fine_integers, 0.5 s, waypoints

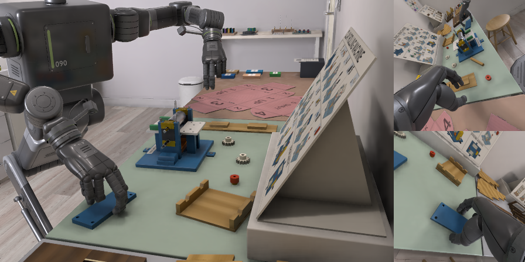R 556 -203 17, 2 1 -100, 96 28 2, 61, tips 15 9 124, 24 85 125, 6 85 125, -10 40 66, -21 39 59. L 329 346 123, 0 0 -100, -70 71 0, 26, tips 15 -26 124, 24 -67 125, 6 -67 125, -10 -40 66, -21 -39 59. Base. Camera 1171 -513 402, -69 64 -34, 70 72 -5
55626,-20349,1660,18802,24991,267,6075,1454,904,12435,2403,8488,12541,613,8471,12509,-953,4010,6555,-2149,3855,5912,32851,34611,12265,-11953,29014,19,2572,1502,-2618,12392,2375,-6712,12510,610,-6667,12502,-962,-4012,6586,-2146,-3927,5904,0,0,0

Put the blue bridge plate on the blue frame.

55628,-20321,1412,18703,25071,300,4999,1517,1507,12425,2403,7988,12541,613,7970,12509,-955,4021,6554,-2133,3854,5920,32846,34613,12264,-11718,29073,-41,2556,1517,-2609,12391,2362,-6702,12571,601,-6703,12510,-963,-4015,6548,-2131,-3932,5910,7,-13,-1
